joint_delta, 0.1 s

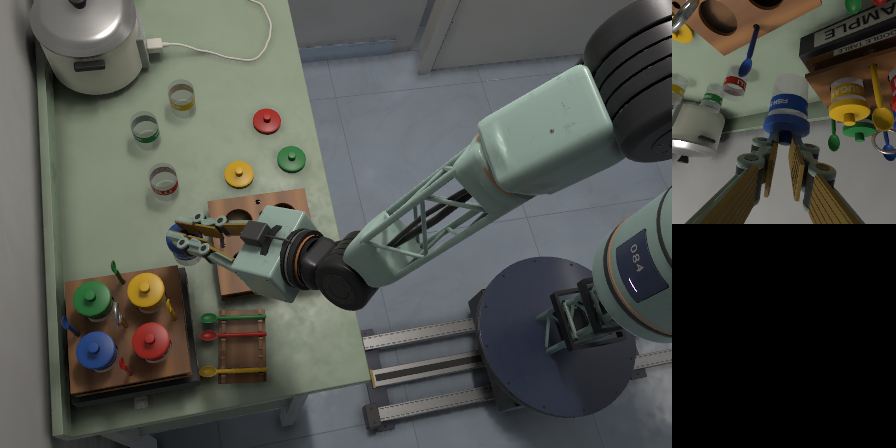R joints -1 50 107 51 -40 -21, 1013 -157 224, 68 -49 -54, 59 81 1, 15. Torso joints 257. Camera 966 273 1267, -18 -36 -92, -97 20 12

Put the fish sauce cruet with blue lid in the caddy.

R463500527569460501492
